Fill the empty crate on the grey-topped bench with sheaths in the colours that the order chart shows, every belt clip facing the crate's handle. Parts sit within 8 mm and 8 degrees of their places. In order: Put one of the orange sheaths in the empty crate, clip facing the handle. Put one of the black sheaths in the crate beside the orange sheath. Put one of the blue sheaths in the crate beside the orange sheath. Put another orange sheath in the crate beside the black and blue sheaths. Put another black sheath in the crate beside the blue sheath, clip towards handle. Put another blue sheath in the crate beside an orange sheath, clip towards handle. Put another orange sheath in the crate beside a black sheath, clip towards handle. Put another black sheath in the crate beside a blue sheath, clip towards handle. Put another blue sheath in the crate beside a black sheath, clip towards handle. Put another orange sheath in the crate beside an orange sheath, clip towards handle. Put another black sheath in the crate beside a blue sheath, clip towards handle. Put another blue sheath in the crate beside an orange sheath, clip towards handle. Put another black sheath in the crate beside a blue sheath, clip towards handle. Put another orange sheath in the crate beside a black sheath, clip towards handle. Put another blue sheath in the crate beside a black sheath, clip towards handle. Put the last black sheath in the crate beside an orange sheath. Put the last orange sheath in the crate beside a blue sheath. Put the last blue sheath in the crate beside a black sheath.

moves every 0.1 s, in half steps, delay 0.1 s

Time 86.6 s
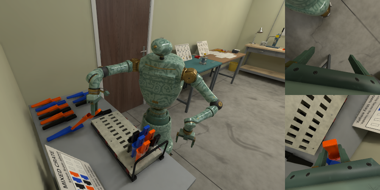C529 R436640427501596473488473404035e427604514 L597726454500600501593500462110e656651491

R589466450496526474500
R589466448495526472500
R587468449495526472500
R587470449495526472500
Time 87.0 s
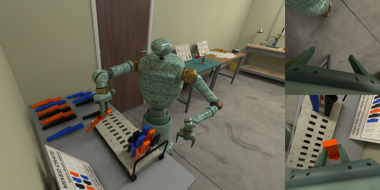C529 R456633416516594470464477410035e438603502 L597726454500600501593500462110e656651491

R588474448495526473500
R588478448496526474500
R588480448497526472500e567504464
R581484451495526473500
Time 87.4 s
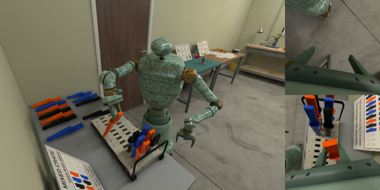C529 R476628404528589464443486419035e451602494 L597726454500600501593500462110e656651491

R574490454495526473500
R556496464495524473500
R540500474496524476500
R519500487496516485500
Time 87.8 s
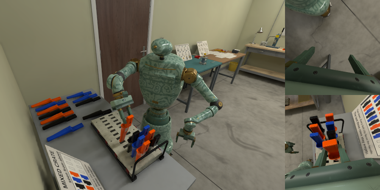C529 R491627395538581456426498432035e463604489 L597726454500600501593500462110e656651491

R506500496498504495500
R500498500
hold
R500500500
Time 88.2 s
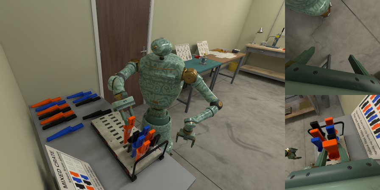C529 R493627394540579453423501436035e464606488 L597726454500600501593500462110e656651491

R502512495
R507524490501500503505
R505526494
R501520498
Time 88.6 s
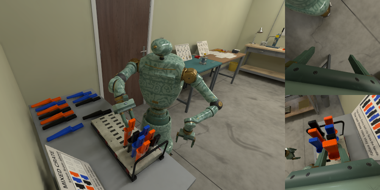C529 R494630393539579454423500436035e466606488 L597726454500600501593500462110e656651491

R497524503
R496528505
R495532506
R495532506
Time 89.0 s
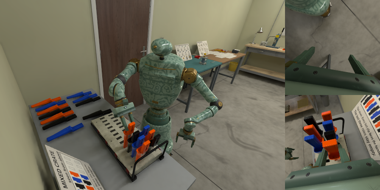C529 R493636393539579453423500436035e465610488 L597726454500600501593500462110e656651491

R498526505
R498520505
hold
hold
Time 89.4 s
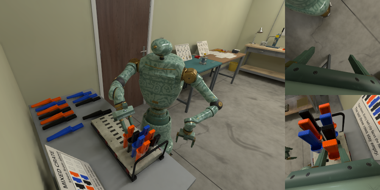C529 R492642394539579453423500436035e463615490 L597726454500600501593500462110e656651491

hold
R499500502500500500517
hold
hold
R502498501
